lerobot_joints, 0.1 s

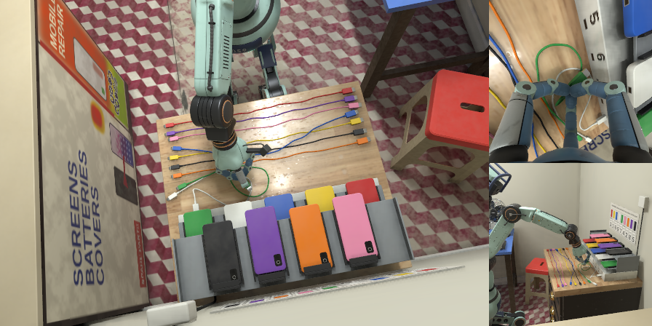R joints 13 14 87 21 45 23, 607 -79 41, 41 12 -91, 64 -74 19, 1, tips 0 -9 132, 7 3 130, -6 5 133. Torso joints 60. Base. Camera 867 -41 1054, -28 -2 -96, 17 98 -7
{"j1.pos": 13.2, "j2.pos": 14.3, "j3.pos": 86.5, "j4.pos": 20.9, "j5.pos": 45.4, "j6.pos": 22.7, "grip.pos": 0, "thumb_x.pos": 0.0, "thumb_y.pos": -9.2, "thumb_z.pos": 132.3, "index_x.pos": 7.1, "index_y.pos": 3.4, "index_z.pos": 129.8, "middle_x.pos": -6.3, "middle_y.pos": 4.8, "middle_z.pos": 132.9, "t1.pos": 60.3, "forward.pos": 0.0, "left.pos": 0.0, "turn_left.pos": 0.0}

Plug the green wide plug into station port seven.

{"j1.pos": 12.7, "j2.pos": 15.0, "j3.pos": 87.2, "j4.pos": 17.5, "j5.pos": 41.5, "j6.pos": 33.1, "grip.pos": 0, "thumb_x.pos": 0.0, "thumb_y.pos": -5.0, "thumb_z.pos": 129.1, "index_x.pos": 4.1, "index_y.pos": 2.1, "index_z.pos": 127.9, "middle_x.pos": 0.5, "middle_y.pos": 0.2, "middle_z.pos": 127.2, "t1.pos": 60.3, "forward.pos": 0.2, "left.pos": 0.0, "turn_left.pos": 0.0}
